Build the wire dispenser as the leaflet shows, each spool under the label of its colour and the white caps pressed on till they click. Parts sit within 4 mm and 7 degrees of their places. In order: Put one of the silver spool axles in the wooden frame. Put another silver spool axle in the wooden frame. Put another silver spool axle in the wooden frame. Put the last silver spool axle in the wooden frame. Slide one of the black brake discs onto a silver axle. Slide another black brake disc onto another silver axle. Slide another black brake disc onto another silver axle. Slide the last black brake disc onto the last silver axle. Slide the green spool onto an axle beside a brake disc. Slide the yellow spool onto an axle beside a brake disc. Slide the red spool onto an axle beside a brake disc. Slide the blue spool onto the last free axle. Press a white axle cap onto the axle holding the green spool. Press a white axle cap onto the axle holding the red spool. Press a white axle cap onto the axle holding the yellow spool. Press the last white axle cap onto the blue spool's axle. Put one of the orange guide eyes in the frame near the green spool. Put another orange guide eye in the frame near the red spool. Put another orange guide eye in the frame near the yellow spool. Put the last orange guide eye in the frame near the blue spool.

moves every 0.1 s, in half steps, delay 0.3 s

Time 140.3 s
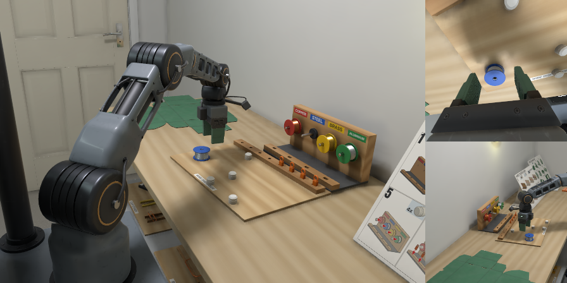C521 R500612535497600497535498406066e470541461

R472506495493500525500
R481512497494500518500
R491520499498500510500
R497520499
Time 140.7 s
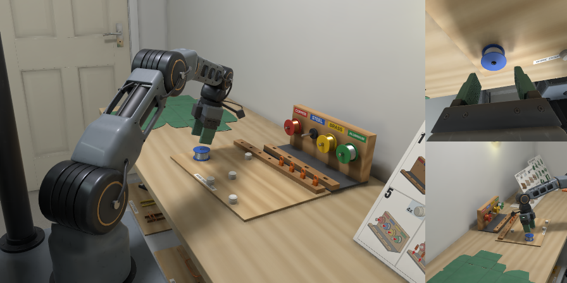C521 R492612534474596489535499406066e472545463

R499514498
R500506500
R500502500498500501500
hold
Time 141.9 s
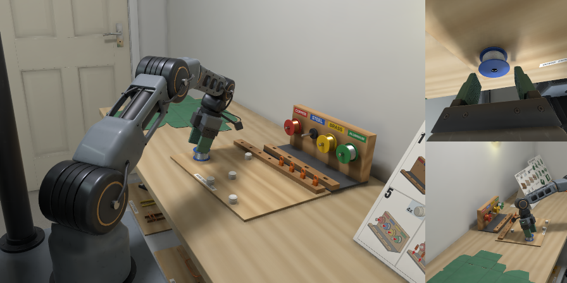C521 R490620534468594488535499406066e473549465

R500514500
R500508500
hold
hold
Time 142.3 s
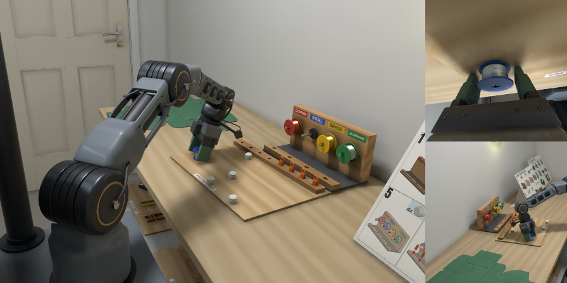C521 R490627534468594488534500406066e474552467

R500504500500500500460
R500504500500500500460
R500504500500500500460
hold
R500504500500500500460
R500504500500500500490
R500498500500500500490
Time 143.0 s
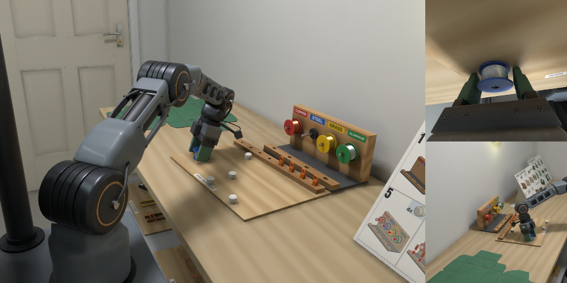C521 R490627534468594488534499406056e474552467

R502486499499500498490
R507476497501498493500
R519474494504496483500
R531480491504494472500
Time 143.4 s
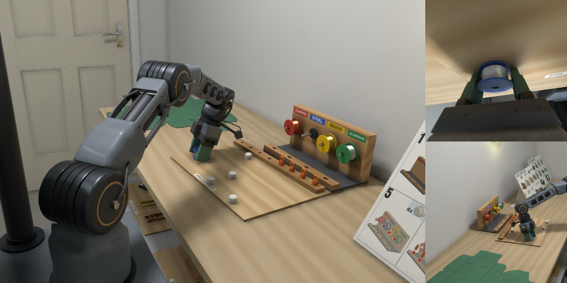C521 R490626534468594488534499406053e474552467

R537486489505494465500
R541488489506492463500
R545488488506492463500
R547490489506492463500
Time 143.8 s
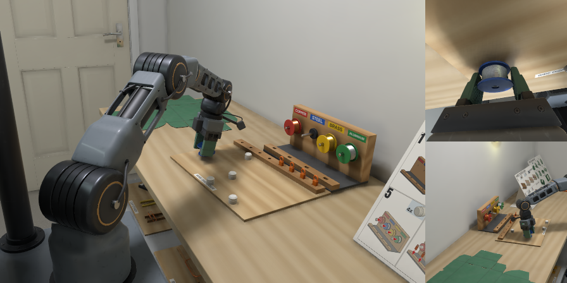C521 R495622532483598489537496407053e472547464

R549490488506492463500
R549490488506490463500
R551490487508490462500
R552490489508490462500
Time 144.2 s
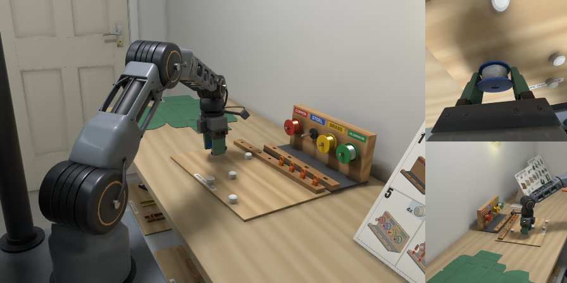C521 R504620530511599494541490409053e469540460

R552488489508490462500
R554490490508490462500
R556488489508492462500
R558490489507492460500
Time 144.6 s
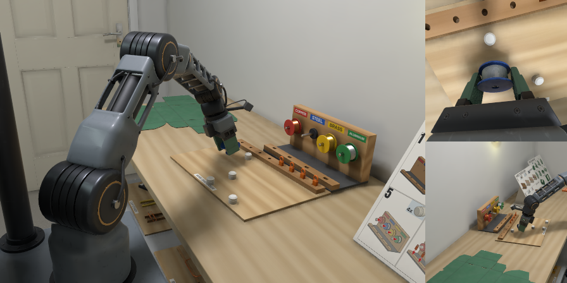C521 R515618528537593501544483412053e468535457

R557488491508490462500
R558488493508490462500
R558488493508490462500
R558488493508488462500
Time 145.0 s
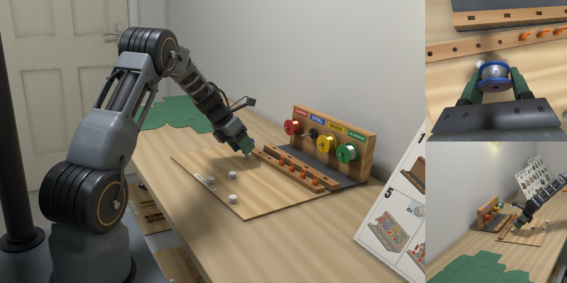C521 R527616526561579509545475414053e468533454

R560488494509488464500
R559488497507490465500
R560490499507490465500
R555492503508488468500
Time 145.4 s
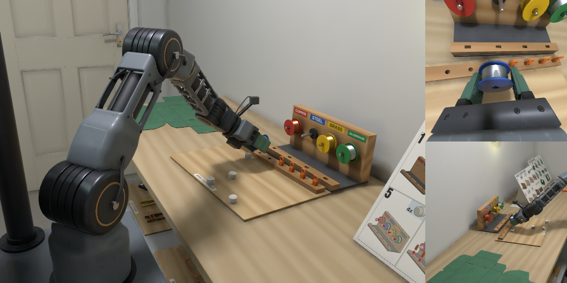C521 R539614524578559520545468417053e470533454

R552492504508490473500
R544494507505494481500
R534496509
R525498509
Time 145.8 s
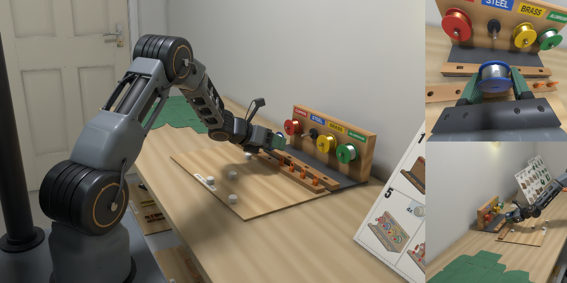C521 R551612525587538530544462419053e475537455

R515498505
R506500504
R501500502
hold
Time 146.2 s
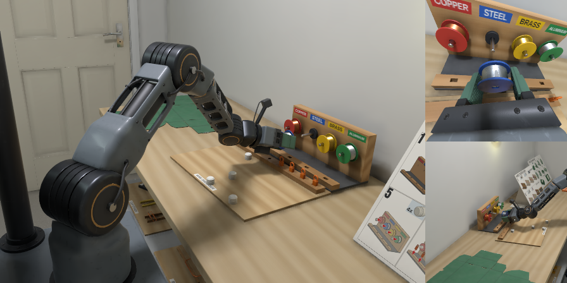C521 R558612527589533531543461419053e479540456

hold
R510498504501500497500
R520498511
R531500517502498499500
R534498520
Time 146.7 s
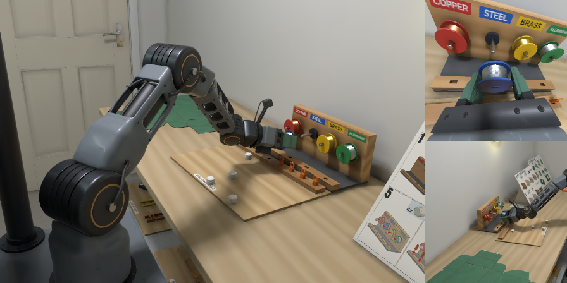C521 R558612527589533532543461419053e479541456

R531498517
R525498513
R522498510
R522498512
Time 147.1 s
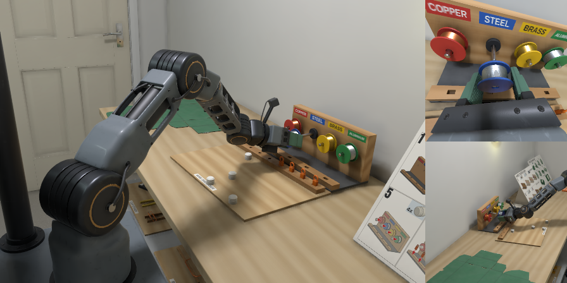C521 R564612530589532532543461419053e482545458

R528498514
R533496517
R533498517
R528498514
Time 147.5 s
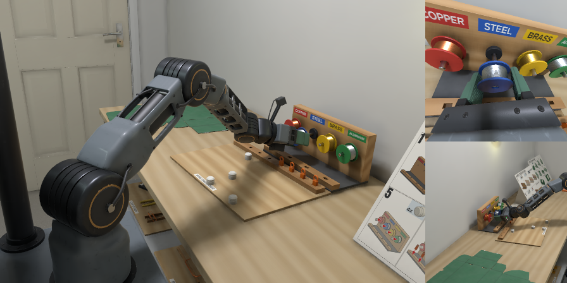C521 R570612533589532533543461419053e485549459

R517498510
R509498505
hold
hold
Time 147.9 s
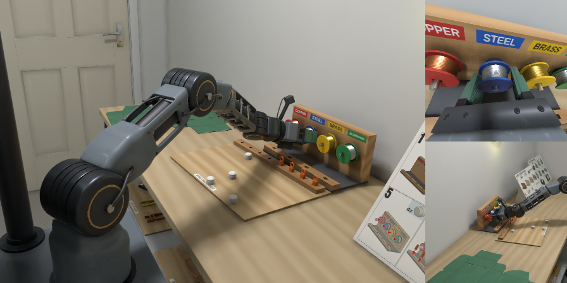C521 R577611537589532532543461419053e488556460

hold
hold
R500500500500500500513
hold
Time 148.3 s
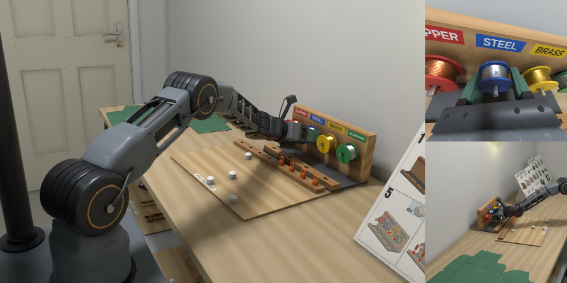C521 R578611538589531533543461419053e488557461

hold
hold
hold
hold
R494500496
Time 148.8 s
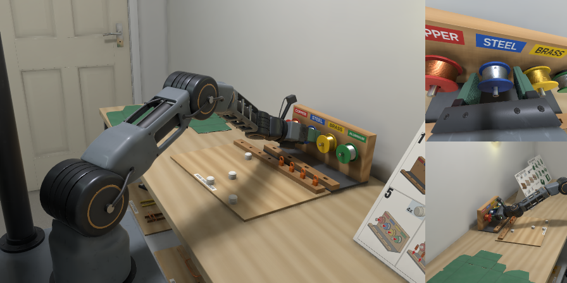C521 R578611538589531533543461419066e488557461

R480500489
R466500482498502505500
R455504475494504516500
R446508469491508525500
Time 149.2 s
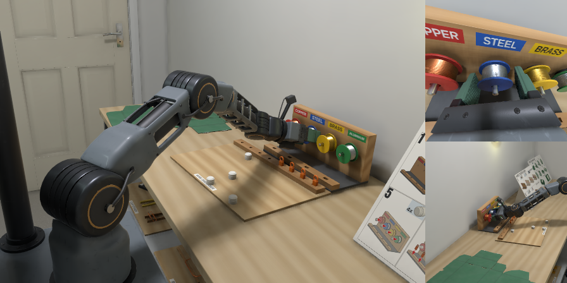C521 R577611537589531533543461419066e488556461

R440508465489510531500
R436508462487508536500
R434510461488508538500
R435508460487510536500
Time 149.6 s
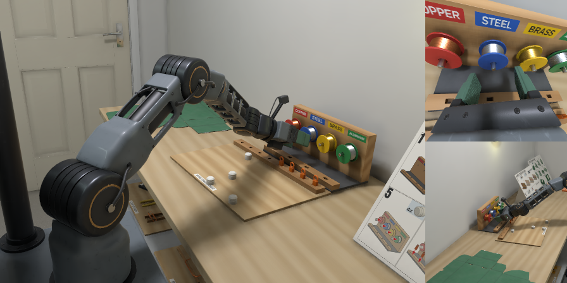C521 R566612531586544527545463419066e484547458

R434506461487510536500
R434504461488508538500
R434504461488508538500
R434504461488508538500
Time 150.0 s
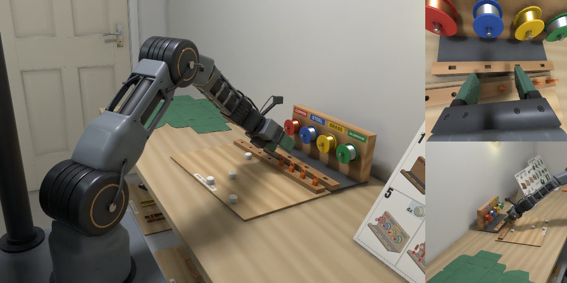C521 R552614523573566517548467419066e478537454

R433504459488508540500
R433502459488508540500
R436500462489508537500
R437500463489506537500
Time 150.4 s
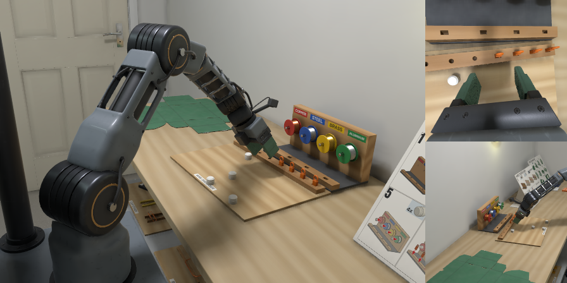C521 R538614514554584506551474418066e474531449

R436500462490506539500
R437498463490506539500
R438498465490506539500
R440498466490506539500
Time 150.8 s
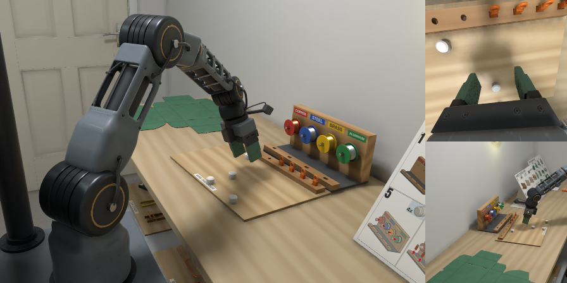C521 R524614506529596497553481417066e471526444

R442500466490506539500
R446500469489506537500
R449500471491506536500
R456502477494506533500
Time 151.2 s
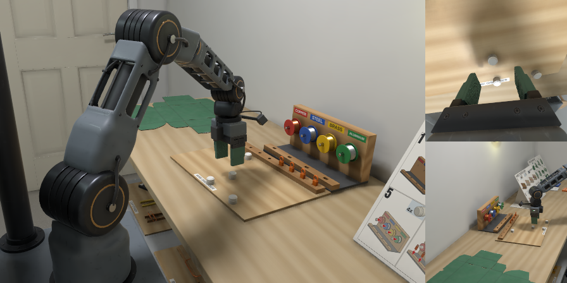C521 R511614498502599489553490416066e470524441

R464508481494504526500
R477514486495502519500
R489522494
R497520497500500504500
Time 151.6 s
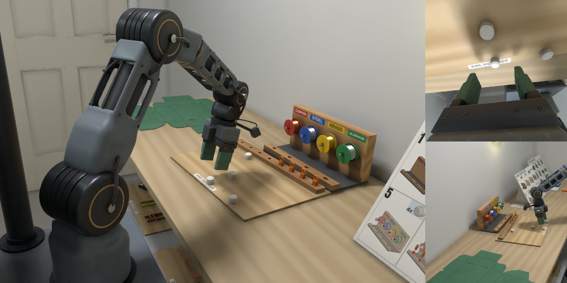C521 R501614492477596484550498414066e471523440

R498514501
R500506500
R500502500
hold
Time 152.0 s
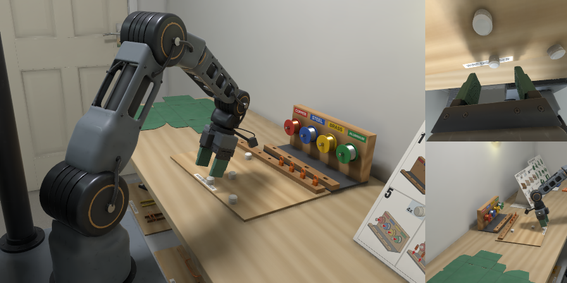C521 R498618491471594483550500413066e472525441

hold
R500510500500500500470
R500520500
R500528500
R500530500
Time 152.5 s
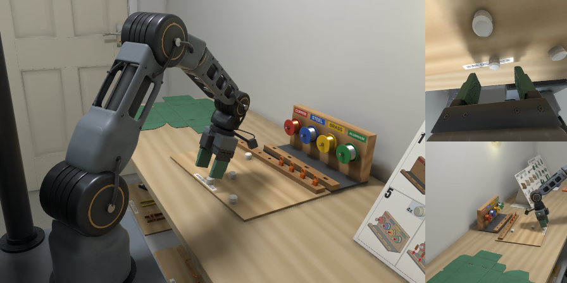C521 R498619491471594483550500413066e473525441

R500526500
R500518500
R500510500
R500506500
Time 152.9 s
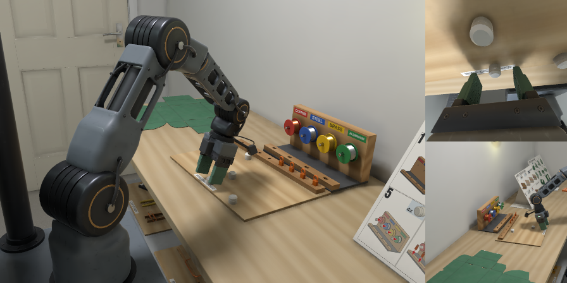C521 R498624491471594483550500413057e474527443

hold
hold
R500504500500500500464
hold
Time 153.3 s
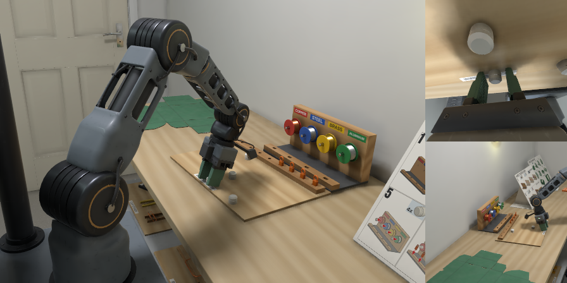C521 R498626491471594483550499413036e475528444

hold
hold
hold
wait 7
R500496500
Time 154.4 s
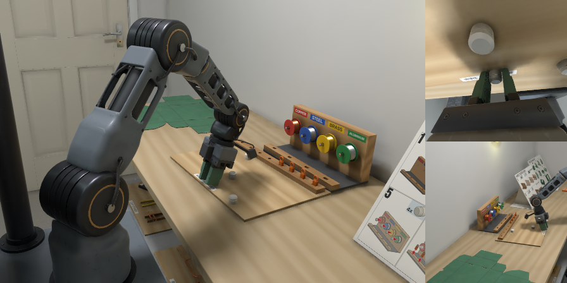C521 R498626491471594483550499413022e475528444

R500482500
R511466500500500494500
R525458498499500481500
R538460497498500470500
R547466498500500463500
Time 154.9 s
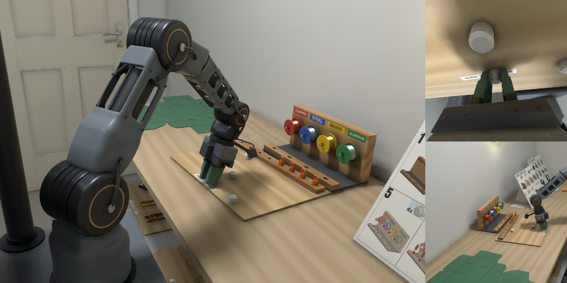C521 R498625491471594483550499413021e474527444

R551472498501498461500
R553476497501498461500
R553480497502498462500
R556480498503498460500
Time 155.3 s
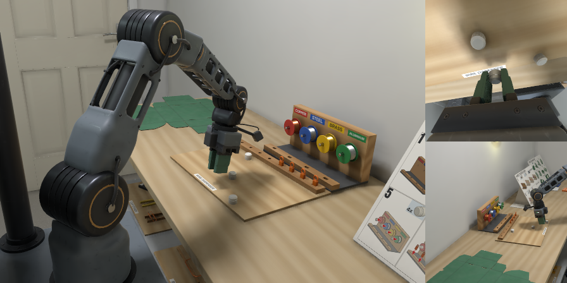C521 R506617490489598482549490413021e471523440

R558484498505496459500
R558486499505496461500
R560488499508496462500
R562488498510494461500
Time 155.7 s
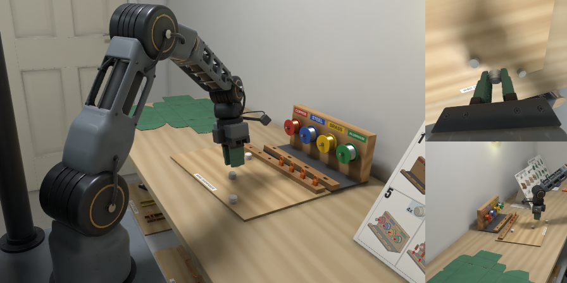C521 R518612490518597484546477414021e468521437

R561490496510494461500
R565492499510492461500
R565494499512492462500
R565496499513490464500
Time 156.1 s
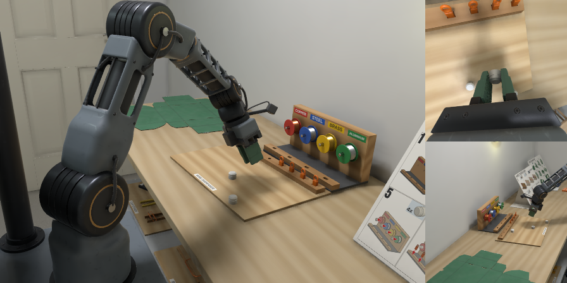C521 R530609490545589490541470414021e468520435

R563498500514490466500
R561498501514490470500
R557500502514490472500
R555502501515488474500
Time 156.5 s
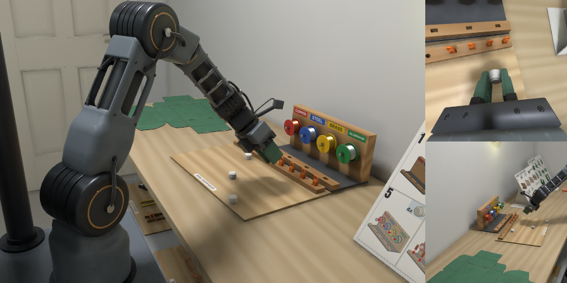C521 R544608490568574501538466414021e470520435

R554504504514488477500
R555504501515488479500
R558506504515488479500
R563506506515486479500
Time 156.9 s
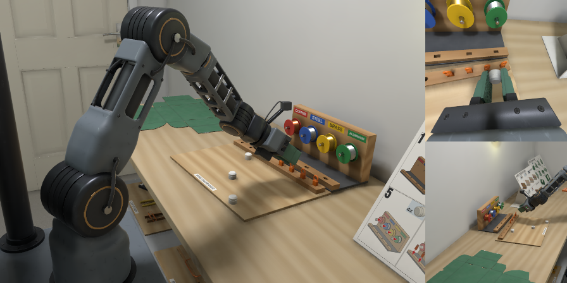C521 R556608490580558514538468413021e475523436

R565506510516486480500
R566508512513488484500
R558506515509492490500
R543504515504496494500
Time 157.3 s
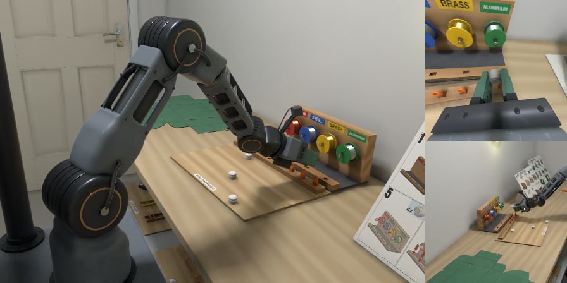C521 R569609491586543527542471414021e482527437

R526500511
R516500506
hold
hold
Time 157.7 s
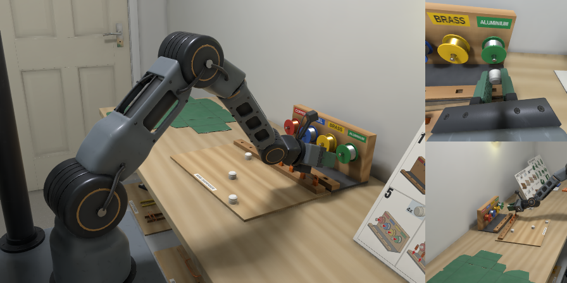C521 R580610495587534535545473415021e490534439

R502500499
hold
hold
R506500504501498502500
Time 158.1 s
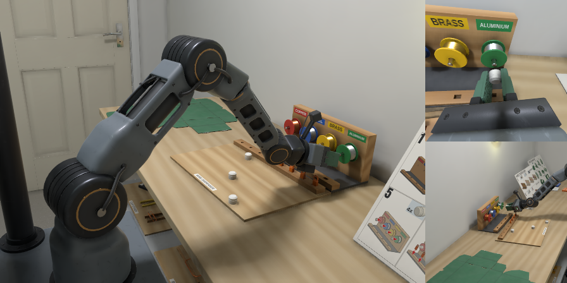C521 R582610495587534535545473415021e491535439

R515500509
R519500509
R517500510
R511498506
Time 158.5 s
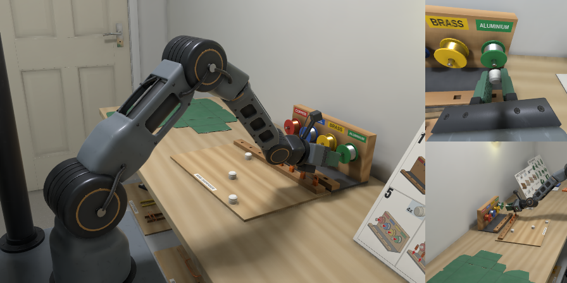C521 R583610496587534536545474415021e491535439

R506500504
hold
R503500501
hold
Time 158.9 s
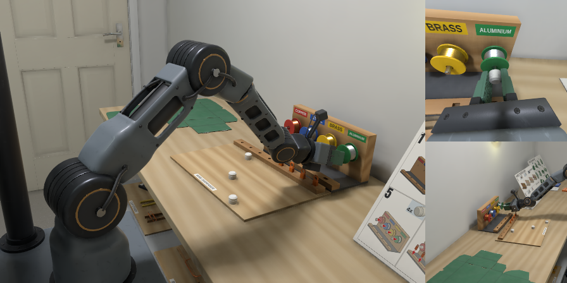C521 R587610498587534536546474415021e493538440

hold
R503500503
R509500505
R511502506
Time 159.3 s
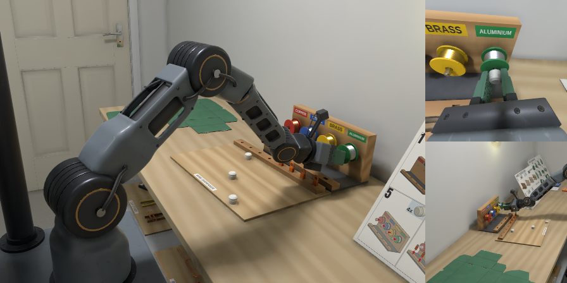C521 R587610498587534536546474415021e493538440

R512502504
R514506507
R516508508
R516508508
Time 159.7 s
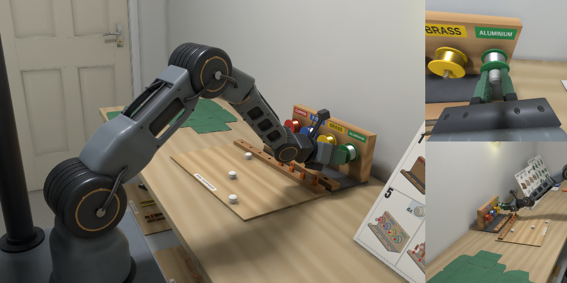C521 R588610499587534536546474415021e494539441

hold
R508506503
R499500498
R494500496
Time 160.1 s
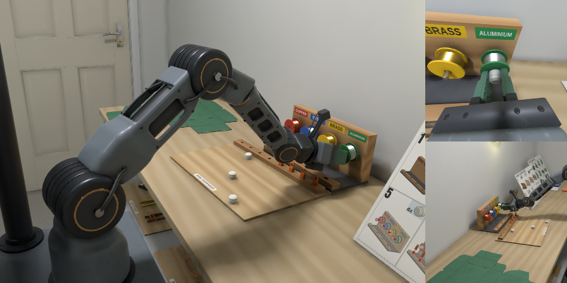C521 R589610499587533536545474415021e495540441

R490500496
R490500496
hold
hold
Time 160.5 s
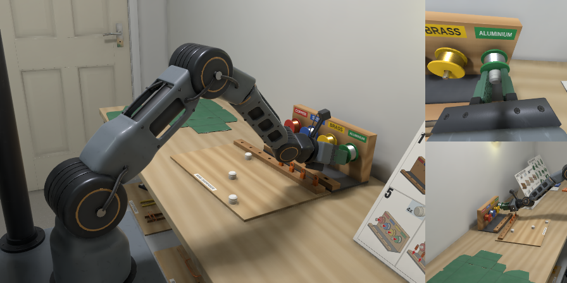C521 R589610499587534536546474415021e494539441

hold
R504498500
R508498503
R509498505
R506498504
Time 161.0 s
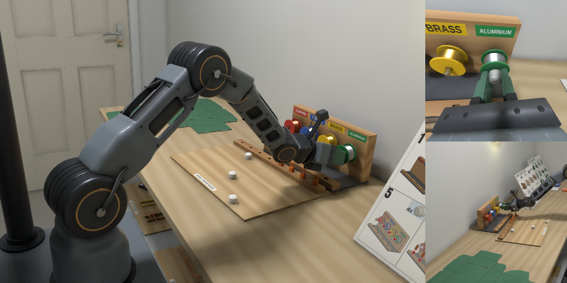C521 R587610498587534536546474415021e493538440

hold
hold
R500500500502500499515
hold
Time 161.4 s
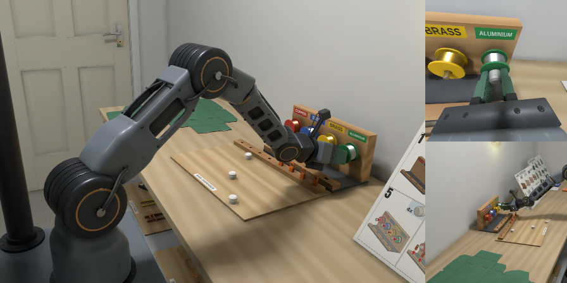C521 R589610499587534536546474415021e494539441

hold
hold
hold
R500500500
R497500499
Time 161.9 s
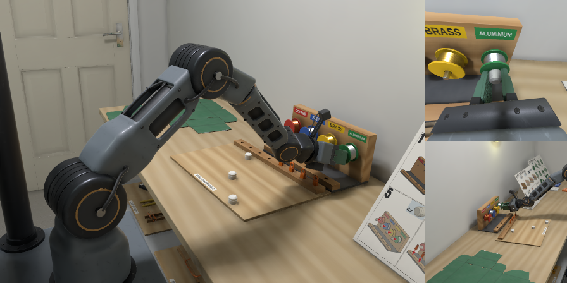C521 R589610499587534536546474415024e494539441

R486500493
R473500487499502503500
R459498489499508509500
R449498491499516513500
